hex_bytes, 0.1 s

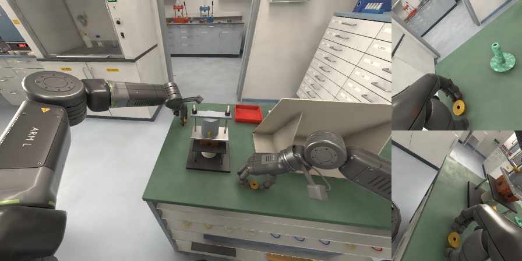R 176 446 241, 0 100 -1, -93 0 37, 35, tips 15 21 124, 24 72 125, 6 72 125, -10 40 66, -21 39 59. L -74 447 587, 0 100 0, -7 0 -100, 39, tips 15 -20 125, 24 -74 126, 7 -74 126, -10 -40 66, -22 -39 60. Base. Head 18 37. Camera 463, -2 66 75, 100 3 0

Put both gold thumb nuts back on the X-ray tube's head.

800800800800800800A138008008008008008008008008008008008008008008008008008008008008009AD8007CE7FA7F98117FA800800800800800800800800800800800800800800
